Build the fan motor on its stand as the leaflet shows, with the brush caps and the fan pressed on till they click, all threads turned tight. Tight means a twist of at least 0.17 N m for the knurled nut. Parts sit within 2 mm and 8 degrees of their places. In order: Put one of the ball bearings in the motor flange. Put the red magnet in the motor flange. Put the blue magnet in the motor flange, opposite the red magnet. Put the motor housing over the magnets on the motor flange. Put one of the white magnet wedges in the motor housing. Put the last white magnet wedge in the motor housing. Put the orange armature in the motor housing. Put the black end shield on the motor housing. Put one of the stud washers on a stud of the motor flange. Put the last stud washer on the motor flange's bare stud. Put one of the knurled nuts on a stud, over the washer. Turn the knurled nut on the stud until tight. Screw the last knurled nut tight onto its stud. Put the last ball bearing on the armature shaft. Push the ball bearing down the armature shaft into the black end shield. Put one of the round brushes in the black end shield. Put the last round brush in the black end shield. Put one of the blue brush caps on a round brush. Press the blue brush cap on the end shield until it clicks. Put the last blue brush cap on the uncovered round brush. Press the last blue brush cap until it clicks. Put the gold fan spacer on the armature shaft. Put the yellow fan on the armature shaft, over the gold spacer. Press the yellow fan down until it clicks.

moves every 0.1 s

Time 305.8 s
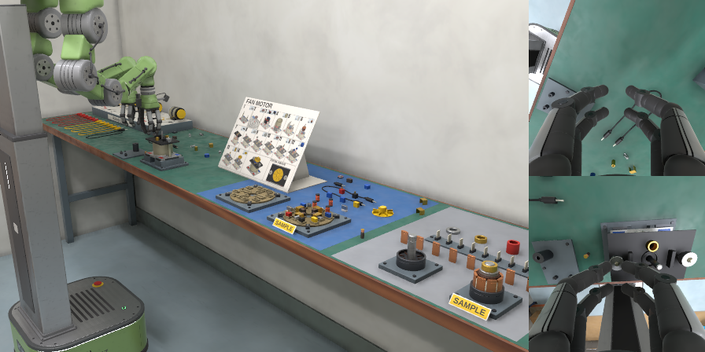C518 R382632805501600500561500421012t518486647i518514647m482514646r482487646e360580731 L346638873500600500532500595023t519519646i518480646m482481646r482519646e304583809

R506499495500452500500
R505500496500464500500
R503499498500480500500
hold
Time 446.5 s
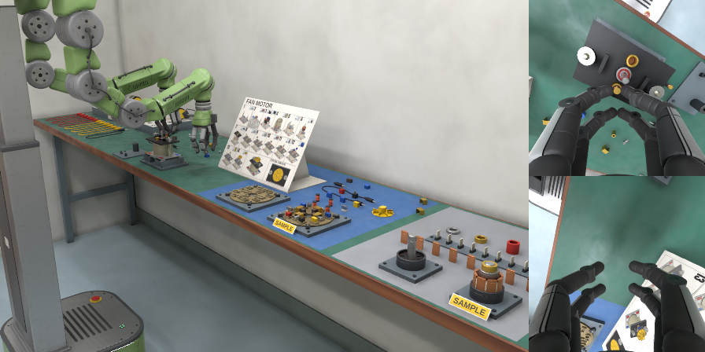C518 R443638753500600500541500591034t519475646i518525646m482525647r482475647e386594703 L400634805500600499409500542009t519513647i518488646m482493646r482508646e331583773

Lt500503500i500496500m500497500r500504500
Li500496500
Lm500497500
Li500499500m500495500r500503500
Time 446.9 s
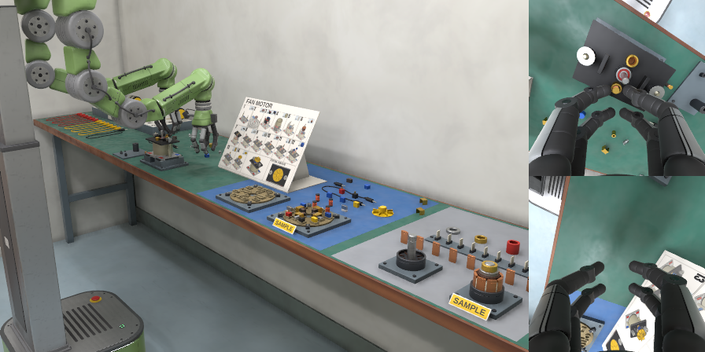C518 R443638753500600500541500591034t519475646i518525646m482525647r482475647e386594703 L400634805500600499409500542015t519516647i518484646m482490646r482512646e331583773

Lm500495500r500503500
Lm500496501r500503501
Lm500497501
hold
hold
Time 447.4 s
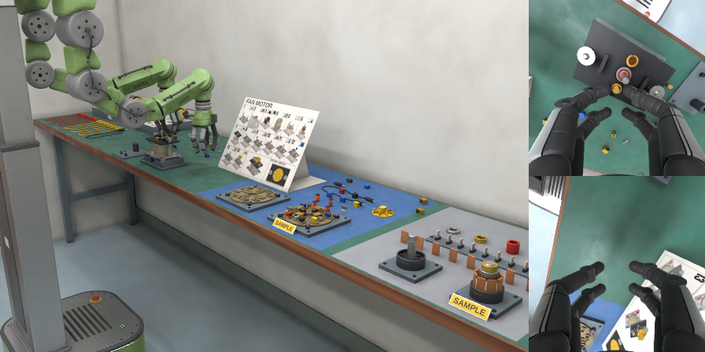C518 R443638753500600500541500591034t519475646i518525646m482525647r482475647e386594703 L400634805500600499409500542016t519516647i518484646m482485647r482515647e331583773

L499485500
L497472501500498500500t500503500i500498500m500497500r500503500
L486470505500490500500t500504500i500496500m500495500r500505500
L475478509500481500500t500504500i500497500m500496500r500504500
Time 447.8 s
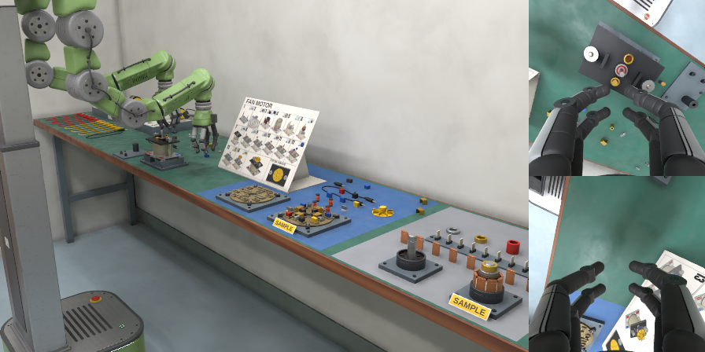C518 R443638753500600500541500591034t519475646i518525646m482525647r482475647e386594703 L398626806500600500407500536020t519518647i518482646m482482647r482518647e330579773

L475488510500474500500
L481496508500470501500
L485500506500467501500
L487500505500465500500
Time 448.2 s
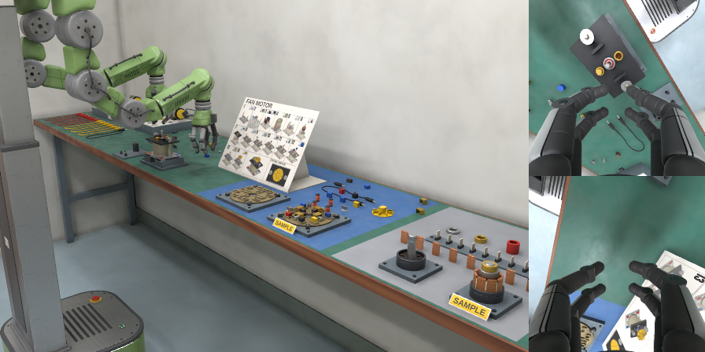C518 R442638753500600500541500591034t519475646i518525646m482525647r482475647e386594704 L390622810500600500400500495023t519520647i518480646m482480647r482520647e324576772

R500500499 L486501505500463500500
L486501505500461500500
L486502505500460500500e492500499
L486502505500460500500e493504499
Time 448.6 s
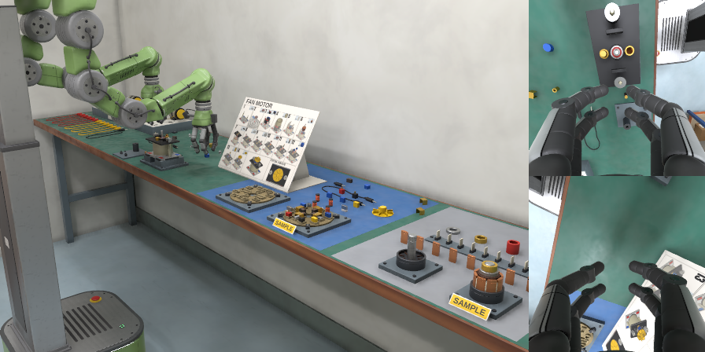C518 R443638753500600501541500591034t519475646i518525646m482525647r482475647e386594703 L384623812500600500418500443023t519520647i518480646m482480647r482520647e320574771

Re501496501 L486502505500460500500e493506499
L487502505500459500500e494505499
L487504504500460500500e493503498
L486504504500461500500e493504498
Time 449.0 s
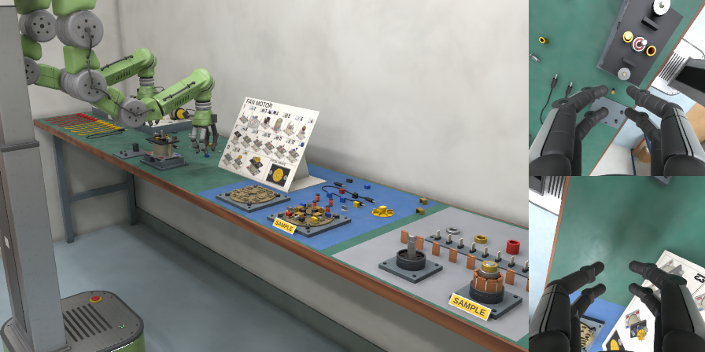C518 R443638753500600500541500591034t519475646i518525646m482525647r482475647e386593703 L379625814500600500464500407023t519520647i518480646m482480647r482520647e316576770

L487503505500462500500e494503498
L487503505500463500500e495503499
L487503505500466500500e494503499
L486503505500469500500e494502498
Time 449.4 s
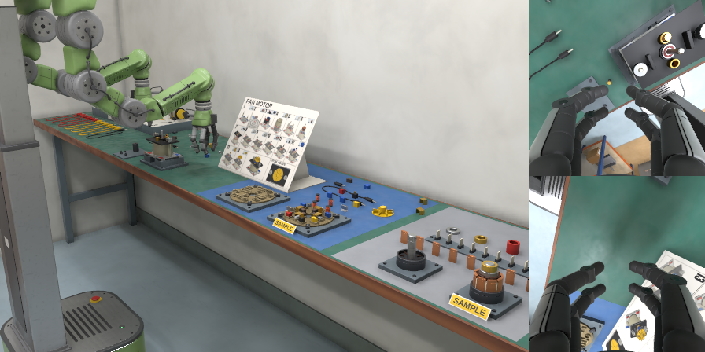C518 R443638753500600500541500591034t519475646i518525646m482525647r482475647e386593703 L374626816501600500516500401023t519520647i518480646m482480647r482520647e313578769

L486503505500472501500e494501498
L487504505500476501500e495502498
Re501499501 L488513504501485500500e495508498
L490524503
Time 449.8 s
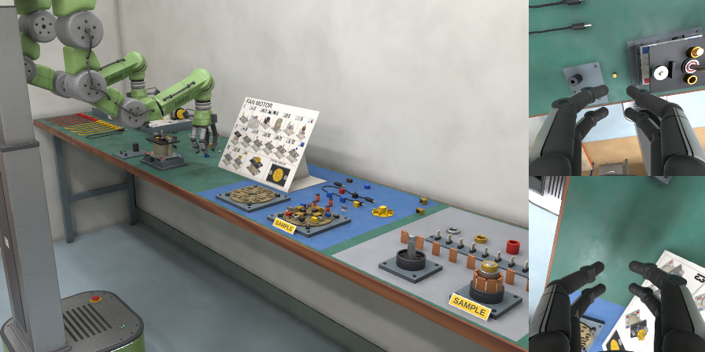C518 R443638753500600500541500591034t519475646i518525646m482525647r482475647e386593703 L368629819500600500548500412023t519520647i518480646m482480647r482520647e311579768

L494531501
L497533501
L499531500500500500500
L499526499
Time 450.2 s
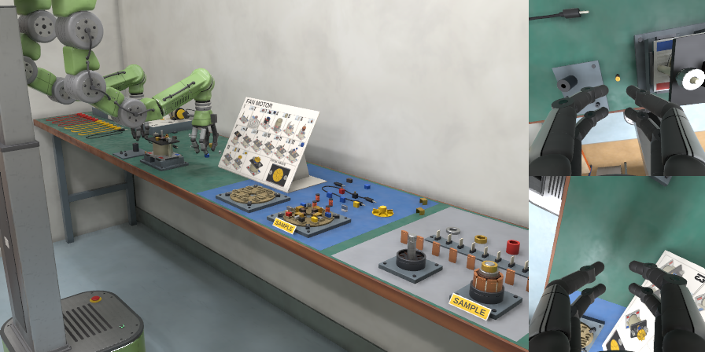C518 R443638753500600500541500591034t519475646i518525646m482525647r482475647e386593703 L367643819500600500549500413023t519520647i518480646m482480647r482520647e309585768

L499515499
hold
hold
hold
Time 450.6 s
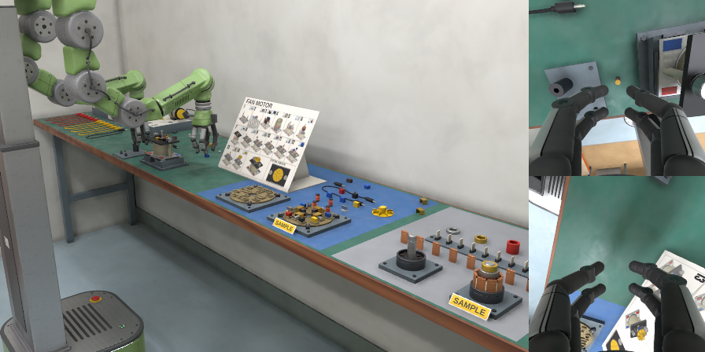C518 R443638753500600500541500591034t519475646i518525646m482525647r482475647e386593703 L367647819500600500549500413023t519520647i518480646m482480647r482520647e309586767

hold
hold
L500499499
hold
L500499499
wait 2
L499505498500495500500
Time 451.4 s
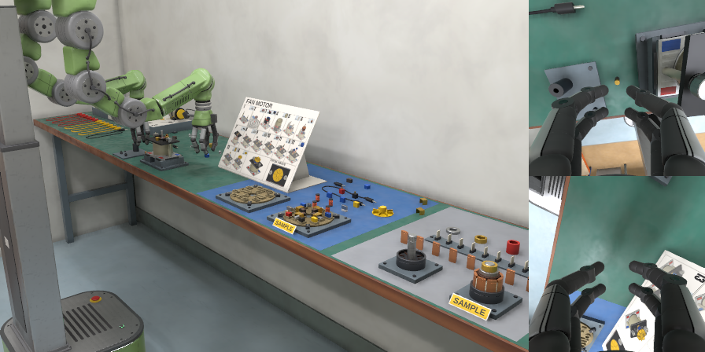C518 R443638753500600500541500591034t519475646i518525646m482525647r482475647e386593703 L367647819500600500548500413023t519520647i518480646m482480647r482520647e309586767

L499509497500491500500
L499511496500488500500
L500510497500489500500
L499513498500493500500
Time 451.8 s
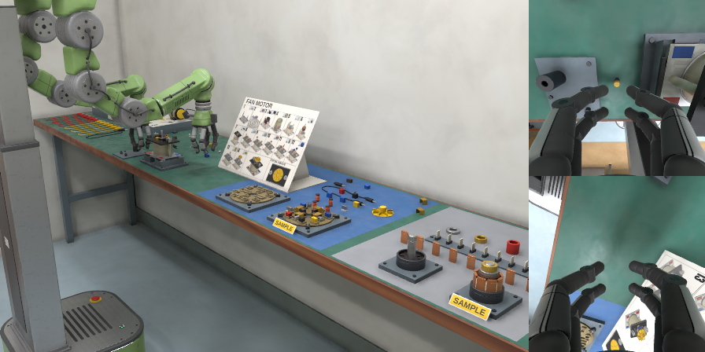C518 R443638753500600500541500591034t519475646i518525646m482525647r482475647e386593703 L367651818500600500562500421023t519520647i518480646m482480647r482520647e309587767

L500517499
L499517499
L499512500
L499506500
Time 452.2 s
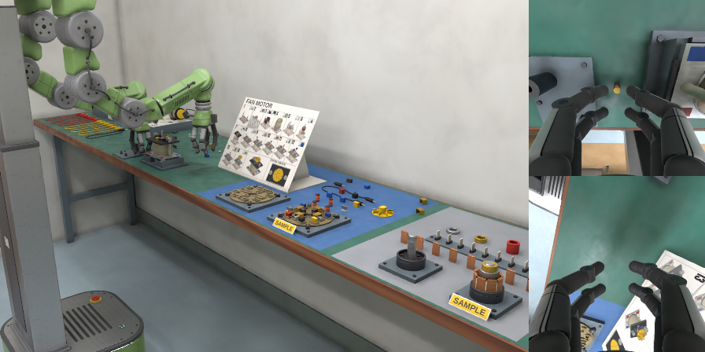C518 R443638753500600500541500591034t519475646i518525646m482525647r482475647e386593703 L367658818500600500563500422023t519520647i518480646m482480647r482520647e309589767

hold
hold
Lt500497500i500502500m500503500r500497500
Lt500495500i500505500m500505500r500494500
Lt500495500m500505500
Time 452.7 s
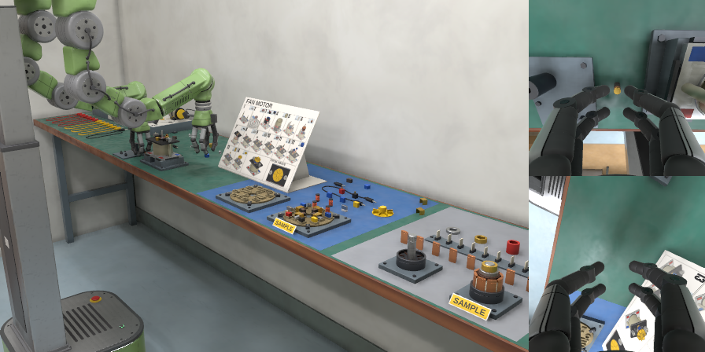C518 R443638753500600500541500591034t519475646i518525646m482525647r482475647e386593703 L367658818500600500563500422017t519516647i518483646m482483647r482516647e309589767

Lt500495500i500505500m500505500r500494500
Lt500495500i500505500m500505500r500494500
Lt500495500i500505500m500505500r500494500
Lt500495500i500505500m500505500r500494500
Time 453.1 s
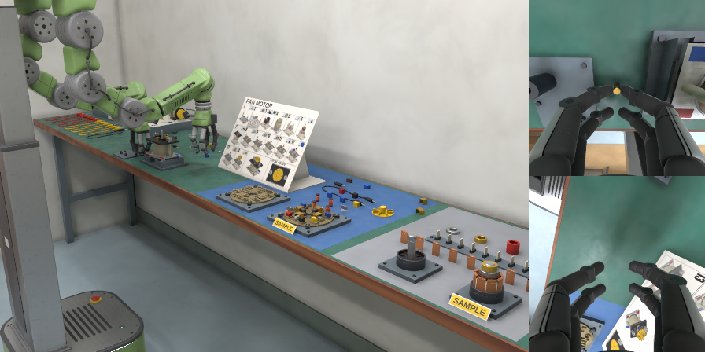C518 R443638753500600500541500591034t519475646i518525646m482525647r482475647e386593703 L367658818500600500563500422008t519512647i518488647m482488647r482510647e309589767

Lt500499500i500500499m500505500r500494500
Lm500505500
Lt500497499i500503499m500502499r500498499
Lt500492497i500511497m500508496r500491496
